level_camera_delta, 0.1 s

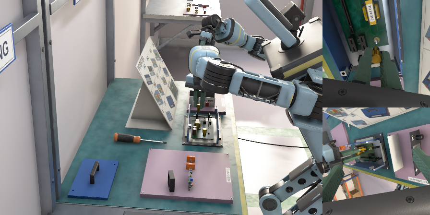R 187 699 2047, -29 65 -70, 5 74 67, 110. L 175 797 1786, 0 100 0, -88 0 48, 14. Base. Camera 877, 1 41 91, 100 -3 0

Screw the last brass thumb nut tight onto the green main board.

R500500499 L500515502500497500486 B500500500
